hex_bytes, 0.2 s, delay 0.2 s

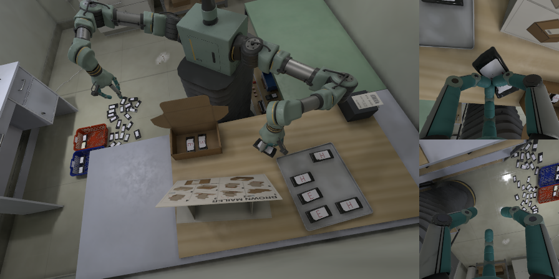R -568 726 623, 0 100 0, -82 0 57, 50, tips 0 -33 147, 28 16 147, -29 16 147. L 146 804 339, -4 100 -4, -66 -5 -75, 2, tips 0 15 132, 6 -2 134, -4 -2 133. Base. Camera 1785, -12 90 42, 99 13 0

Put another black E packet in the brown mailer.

801804801800800800A588008008008008008008008008005ACAE283D7B97C6A7EFFF800800800800800800800800800800800800
